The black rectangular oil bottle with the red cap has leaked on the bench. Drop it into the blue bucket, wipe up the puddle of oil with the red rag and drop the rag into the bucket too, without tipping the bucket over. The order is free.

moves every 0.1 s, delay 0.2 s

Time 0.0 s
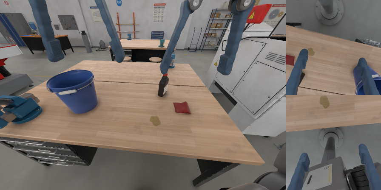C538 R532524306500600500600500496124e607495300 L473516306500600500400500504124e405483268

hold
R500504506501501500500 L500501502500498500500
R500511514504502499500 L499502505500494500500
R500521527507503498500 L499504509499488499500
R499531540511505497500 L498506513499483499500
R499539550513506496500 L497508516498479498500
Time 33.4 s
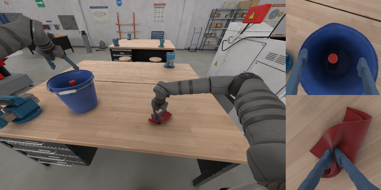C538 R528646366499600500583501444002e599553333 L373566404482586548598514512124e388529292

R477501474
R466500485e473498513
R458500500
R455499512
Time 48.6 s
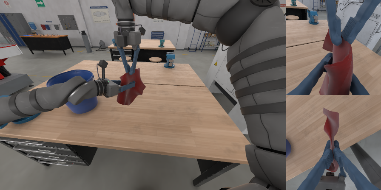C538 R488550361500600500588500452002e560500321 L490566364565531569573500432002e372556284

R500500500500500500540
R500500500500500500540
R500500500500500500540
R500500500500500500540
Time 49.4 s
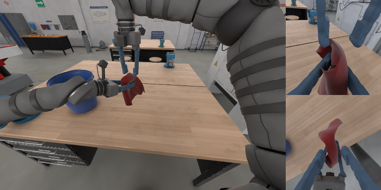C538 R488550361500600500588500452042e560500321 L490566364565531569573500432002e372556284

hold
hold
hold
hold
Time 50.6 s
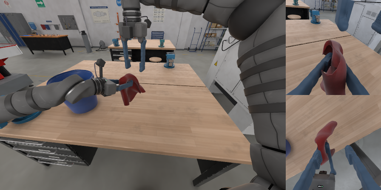C538 R493546360500600500589500454059e563500321 L484569367561533572576499435002e371559282

R555493490 L442463524493484505500e494460485
R546495491 L444455523493484506500
R535497494 L447450521492484506500
R521498496 L449447520492484506500
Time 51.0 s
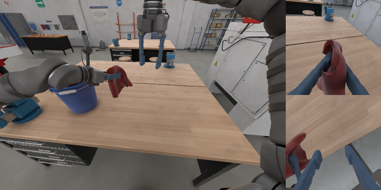C538 R513538356499600501588501452059e580494313 L468556373550541577584499446002e368545277

L450446519493484505500
L449448520493485505500
L446451521493484506500
L442456523493484506500
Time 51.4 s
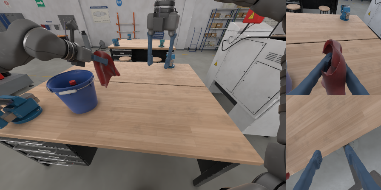C538 R520537354500600500588500452059e588494311 L452540380534550580592501460002e369532275

L439462524492483506500
L435469525492483506500
L433476526493483506500
L431485527493483506500
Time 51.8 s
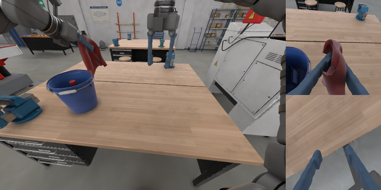C538 R520537354500600500588500452059e587494311 L434526387517558580597504476002e373522275

L429491528493484506500
L428496528493484506500
L428499528493484506500
L429501527494484506500
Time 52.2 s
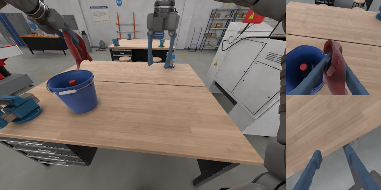C538 R520537354500600500588500452059e587494311 L413521396501565576599508492002e379515277

L433502526494485506500
L444502522495488506500
L457502516496490505500
L474501510
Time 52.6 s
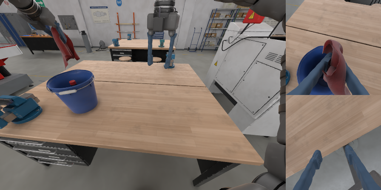C538 R520537354500600500588500452059e587494311 L391521404486570570599513507002e387512283

hold
hold
hold
hold
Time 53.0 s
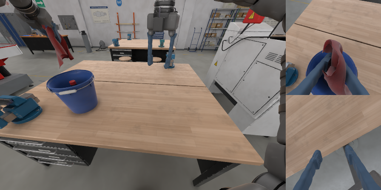C538 R516540351500600500588500453059e585496308 L379523404478571567598517514002e391513285

hold
hold
hold
L500500501
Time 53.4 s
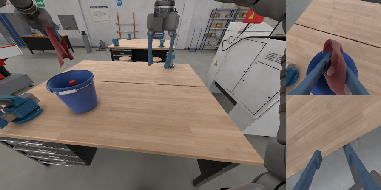C538 R520537354500600500588500452059e587494311 L382521407478571567598517513002e393511289

hold
hold
hold
L501506502499503502500
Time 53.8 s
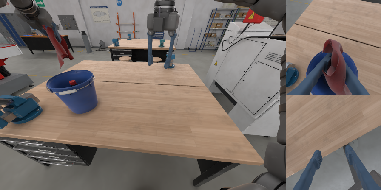C538 R518541356500600500589500454059e587498314 L380525407477571566597517515002e393515288

L503513505498506504500
L504523508496510508500
L505530511494514510500
L506536512493516512500
